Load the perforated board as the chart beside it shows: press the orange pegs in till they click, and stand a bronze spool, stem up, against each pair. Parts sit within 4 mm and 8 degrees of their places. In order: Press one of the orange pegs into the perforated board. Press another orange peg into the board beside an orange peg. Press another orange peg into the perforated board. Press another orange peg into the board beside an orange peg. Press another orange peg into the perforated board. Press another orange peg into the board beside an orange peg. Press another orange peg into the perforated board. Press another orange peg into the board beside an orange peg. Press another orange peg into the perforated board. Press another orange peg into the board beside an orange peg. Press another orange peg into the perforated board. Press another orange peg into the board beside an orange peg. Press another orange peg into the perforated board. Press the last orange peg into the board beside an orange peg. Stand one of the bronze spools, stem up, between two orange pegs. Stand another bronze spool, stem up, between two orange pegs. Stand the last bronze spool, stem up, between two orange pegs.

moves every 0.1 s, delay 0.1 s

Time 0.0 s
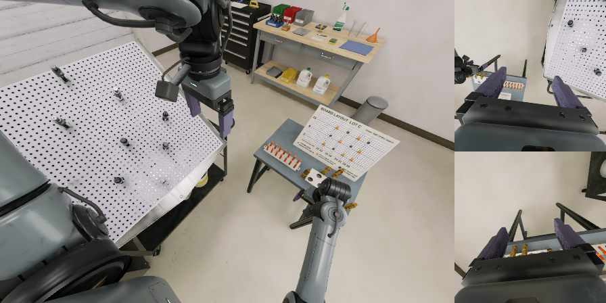C556 R590677293500600500426500567094e550640214 L492571318500600499426501567094e418501296 E542556

hold
R503502497500501500500
R508504492501503500460
R516508484501506500460
R524513476502509499460
R532516469503512499500
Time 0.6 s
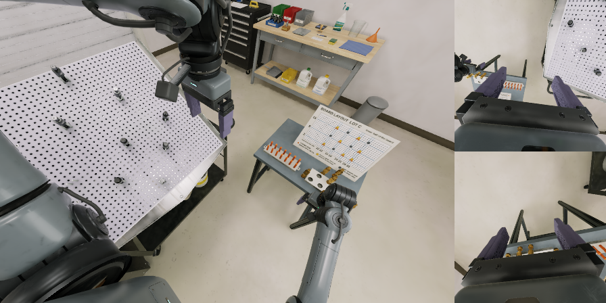C556 R597679287500600502432499573081e551640210 L492569318500600499426501567094e418499297 E542556

R538517461503515499460
R541515456503517498460
R541513454504517497470
R540510452504518497500
R540507449503518497500
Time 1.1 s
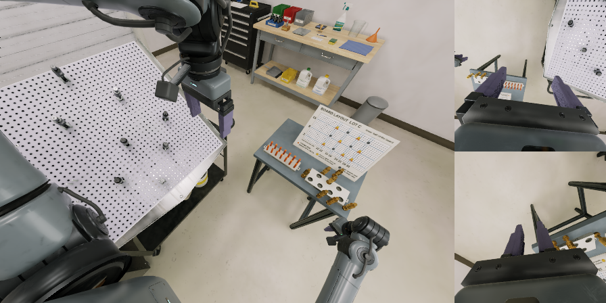C556 R619686263505600508458495591024e552646196 L492569318501600499426501567094e418499297 E542556

R538505448502518498500
R536503447502518498500
R534501446501518498500
R532500444500518498500
R529499443501518499500
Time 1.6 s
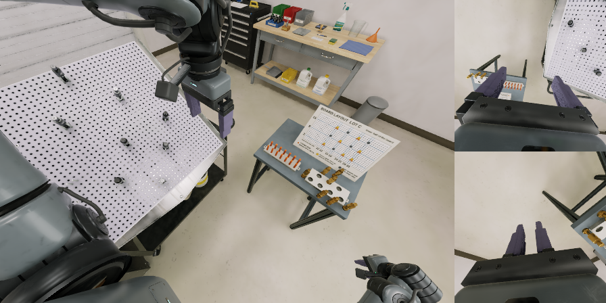C556 R640690230512599508495492600024e554650185 L492571318501600499426501567094e418501297 E542556

R526498441501518500500
R523498440500519501500
R521496439499519501500
R519495439499519502500
R516494438499519503500
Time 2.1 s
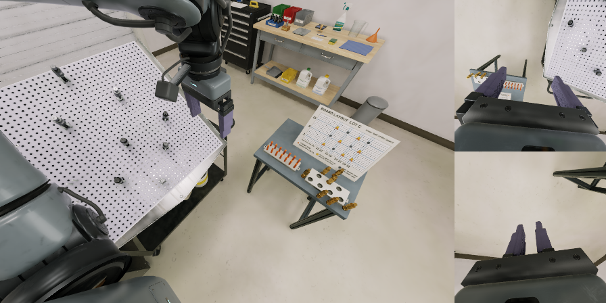C556 R651686200512599505527492596024e558648177 L492569318501600499426501567094e418499297 E542556

R514493438500518504500
R512492437500518505500
R511490437499518505500
R510488438499517504500
R509487442499516504500
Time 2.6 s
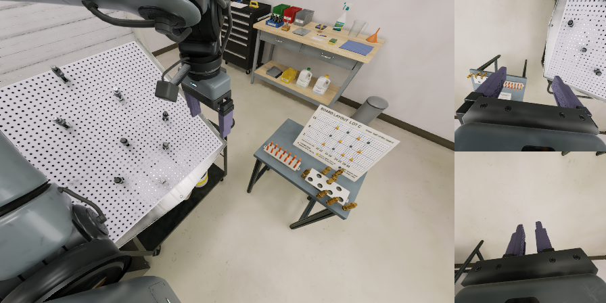C556 R658683165505600501559496581024e567646166 L492571318501600499426501567094e417501297 E542556

R508487448499514504500
R507489457499511503500
R506492465499508502500
R505496475500505501500
R504499484
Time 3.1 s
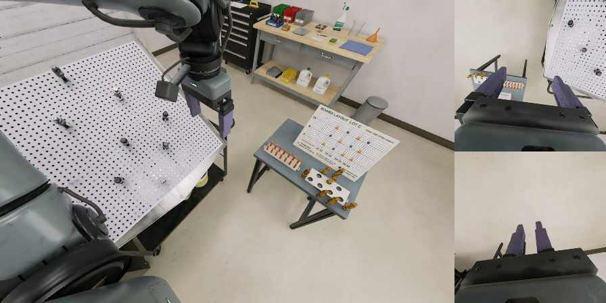C556 R661678142500600500573500568024e575641158 L492571318501600499426501567094e417501297 E542556

R503501492
R501501497499500500500
R500500500
hold
hold
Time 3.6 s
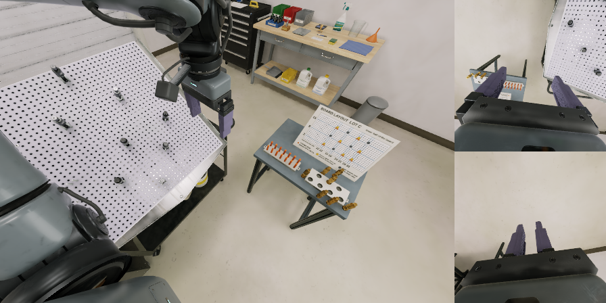C556 R662678140500600500573500568024e575640157 L492571318500600499426501567094e418501296 E542556

B500500502
B500499507
B499499513
B499498520
B499498527
B499497534
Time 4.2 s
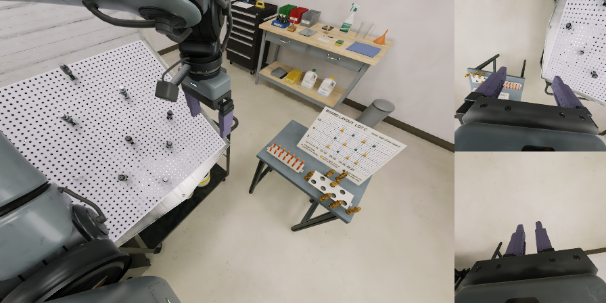C557 R660679141500600500573500569024e574641158 L488572318500600499425501567094e413502295 E542556

B499496540
B499496545
B498496551
B498495556
B498494561
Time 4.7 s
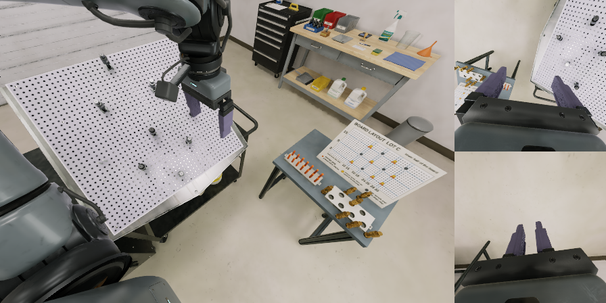C557 R662678148500600500571500571024e576640163 L485571319501600499423501564094e410501293 E542556

B498494565
B498494569
B498494573
B497493576
B497493578
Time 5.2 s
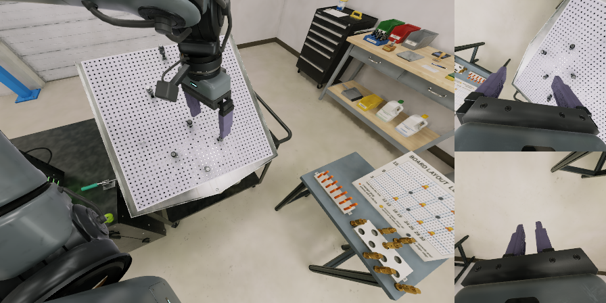C557 R665679149500600500569500572024e579640162 L484571316501600499422501562094e409501287 E542556

B497493580
B498493582
B498492583
B498492583
B497493583
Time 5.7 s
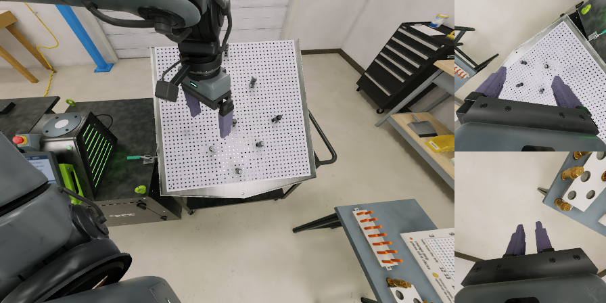C557 R665677156500600500567500575024e577639164 L478569316501600499420501560094e406499288 E542556

B497493582
B497493580
B498493578
B498493576
B498493573
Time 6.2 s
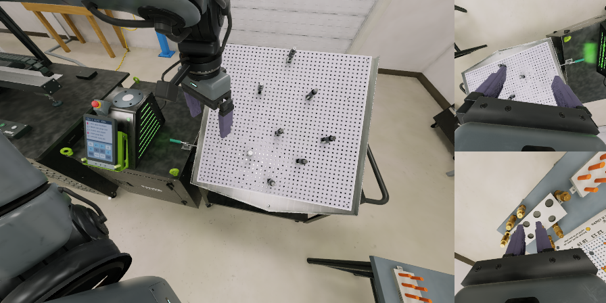C555 R664676158500600500567500574024e576638167 L478569320501600499420501560094e406499291 E542556

B498494570
B498494566
B498495561
B498495556
B498495551
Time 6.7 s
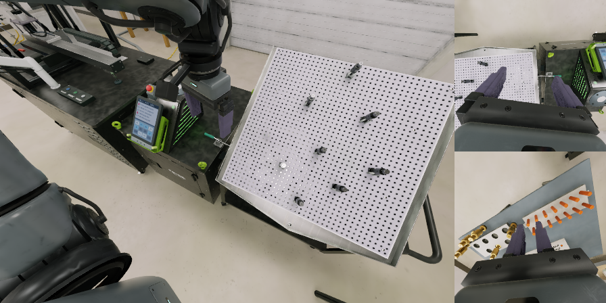C556 R662676152500600500569500573024e575638163 L480569318501600499422501562094e408499292 E542556

B498496546
B498497540
B499497534
B499497527
B499498521
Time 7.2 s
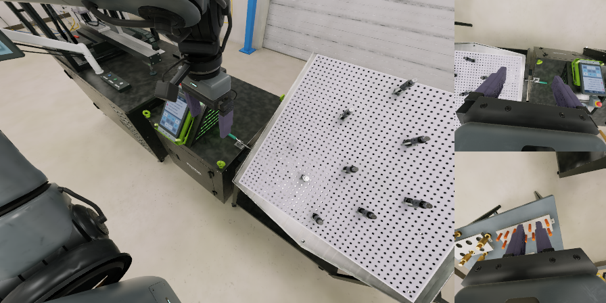C556 R662677143500600500572500569024e576638158 L488569317501600499424501566094e414499293 E542556

B500499514
B500500507
hold
hold
hold
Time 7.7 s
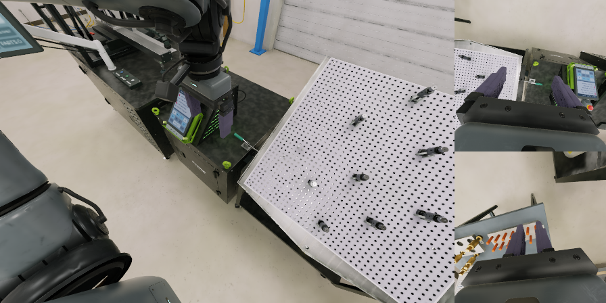C556 R663677140500600500573500568024e576638156 L493569317500600499426501567094e419499296 E542556

hold
hold
R500505500e500505500 L500505500e500505500
R500513500e500513500 L500513500e500513500
R499520500e500519500 L500520500e500520501
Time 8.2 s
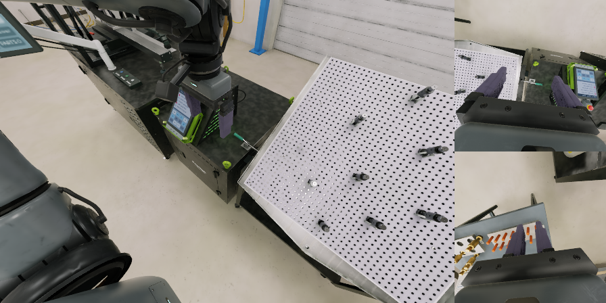C557 R660679140500600500574500568024e573642157 L490572318500600499426501567094e416502297 E542556

R500524500e499521501 L500524500e499522502
R500525500e499521501 L500525500e499522502
R500522500e500520500 L500522500e499521501
R500520500e500520500 L500520500e500520500
R500515500e501519499 L500515500e501518497
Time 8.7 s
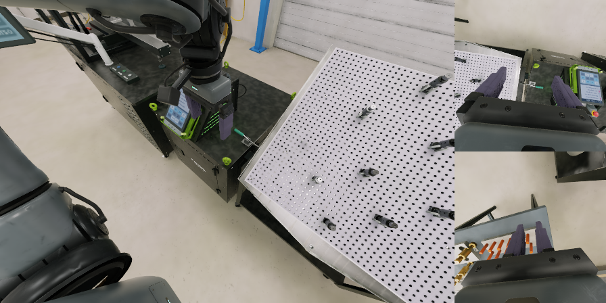C556 R659682138500600500574500568024e572643154 L489574316501600499426501567094e415504295 E542556

R500507500e501513498 L500507500e501511496
hold
hold
hold
hold
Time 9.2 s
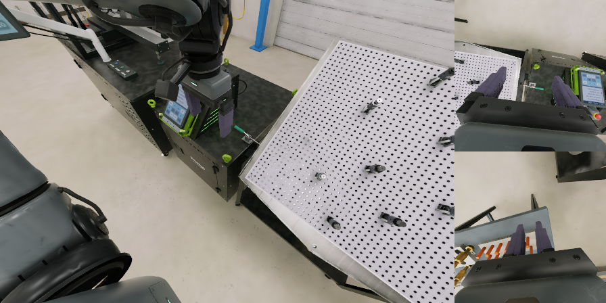C556 R659677139500600500574500567024e572639156 L489570318500600499426501568094e415500297 E542556

E499500
E489500
E468499
E440497
E410496
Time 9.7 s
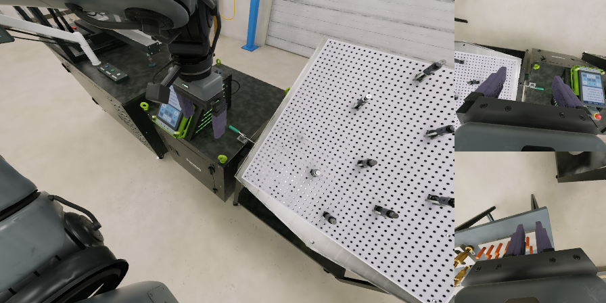C556 R663677146500600500571500571024e576639159 L485570317500600499423501564094e412500293 E536556

E384495
E362495
E346494
E337494
E335494
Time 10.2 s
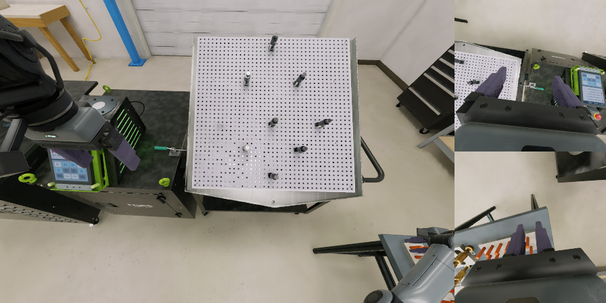C555 R685677256500600500515500599024e607639214 L441570288501600500400501506094e396500225 E493554

E341494
E354494
E374495
E399496
E429497
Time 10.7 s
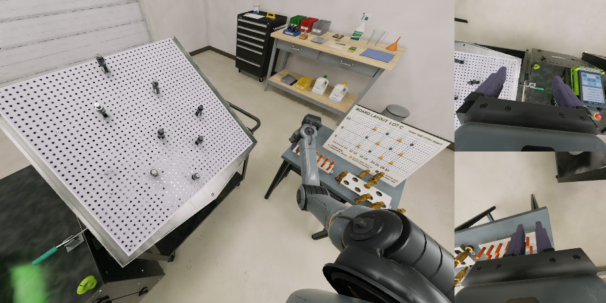C553 R600680385500600500435500576024e580642299 L415572223501600500430501429094e433502148 E449553

E459498
hold
hold
hold
hold
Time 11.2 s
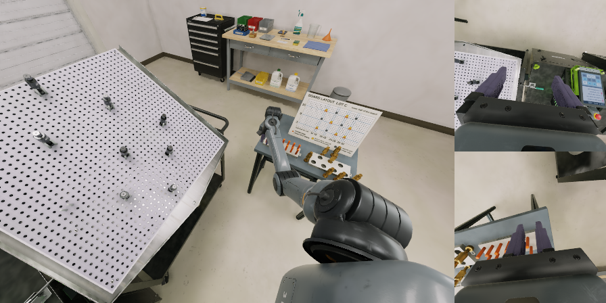C553 R558679406500600500418500557024e561640317 L421571202501600501450501413094e457501134 E440552

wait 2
R502496504500501499500
R505491509501502498500
R508485516502502497500
R511482521502502497500
R513485523501499499500
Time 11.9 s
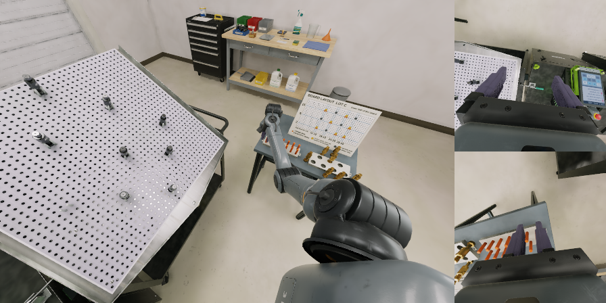C553 R561674411504600502419502559024e562636323 L421571201501600501450501413094e458501134 E440552

R513491522500496500500
R512499517499494501500
R511505513499493502500
R507509508499493503500
R504510504499495502500
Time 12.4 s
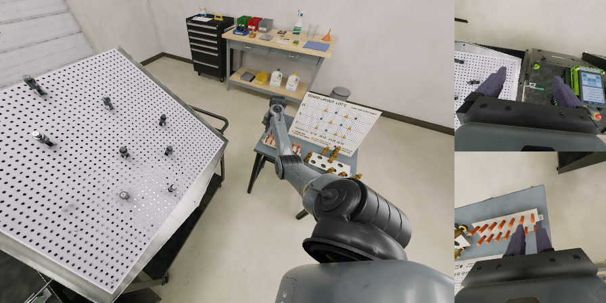C553 R567672421502600501414501552024e562628331 L421571201501600501450501413094e458501134 E440552

R501509501499497501500
R500508500
hold
hold
R500500500
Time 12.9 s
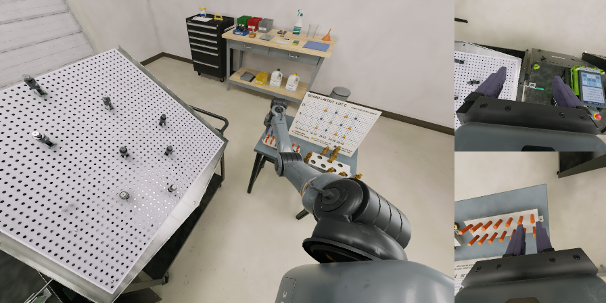C553 R568676421500600500412500548024e562628332 L421571201501600501450501413094e458501134 E440552

hold
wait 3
R500509503500501500500
R499517506500502500500
R499521505
R500523502
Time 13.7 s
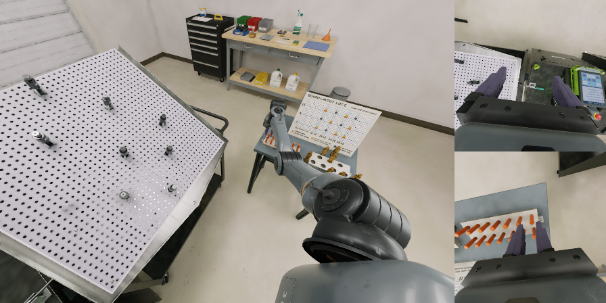C553 R567681423500600500413500550024e561626333 L421571201501600501450501413094e458501134 E440552

R500524500
R500523500501500500476
R500516500
R500508500
hold
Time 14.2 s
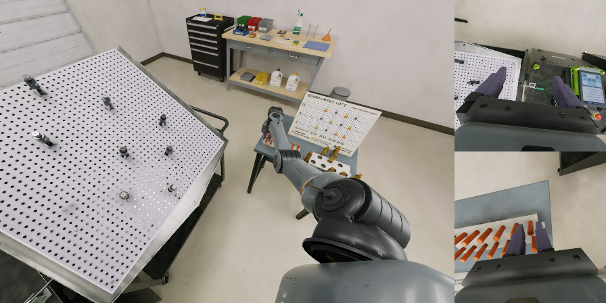C553 R567692423500600500413500550023e560626334 L421571201501600501450501413094e458501134 E440552

hold
hold
hold
R500493500
R500486500
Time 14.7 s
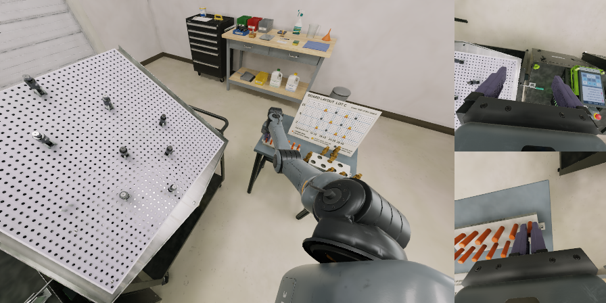C553 R567691423500600500413500550010e560626333 L421571201501600501450501413094e458501134 E440552

R496480499
R488477498500499501500
R474475497501499503500
R461473495502499504500
R451472493503499504500
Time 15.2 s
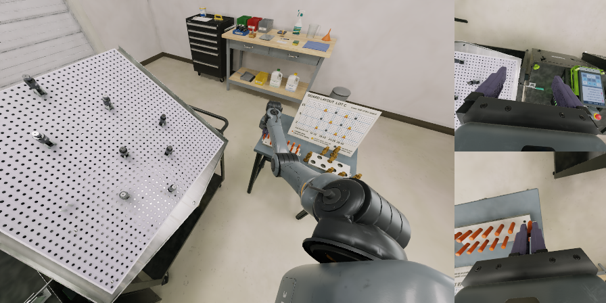C553 R557678422497600503413496549010e556630330 L421571201501600501450501413094e458501134 E440552

R446472492504500504500
R444472491505500505500
R445471490506500505500
R445470489506500505500
R445470488506500505500
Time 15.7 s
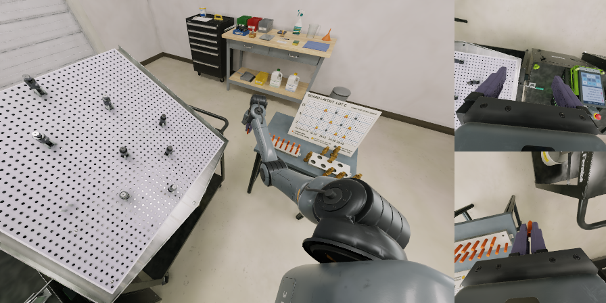C553 R526662416488598513414484547010e545634324 L421571201501600500450501413094e458501134 E440552

R446470486506500505500
R447469483506501505500
R448469481506501506500
R448470480505501506500
R449471478505500506500
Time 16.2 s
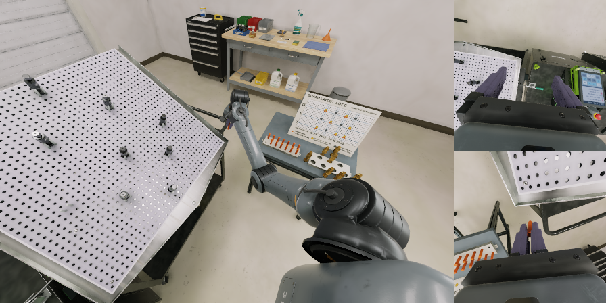C553 R497645406479595524417470546010e536635320 L421571201501600500450501413094e458501134 E440552

R449471476505500506500
R450472473504501506500
R450474471503500506500
R451476469503500506500
R451477466502500506500
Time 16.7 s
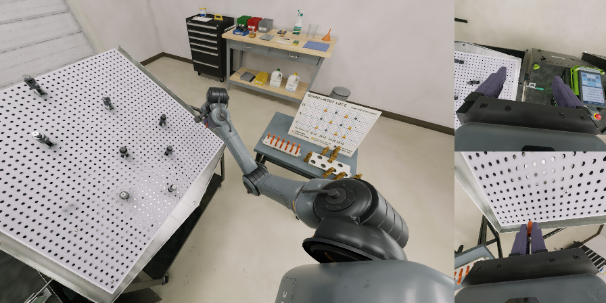C553 R467628389468589533421456544010e529634317 L421571201501600501450501413094e458501134 E440552

R452480463501500506500
R453482461501499506500
R454484459500499505500
R455486458499499504500
R456488457499499504500
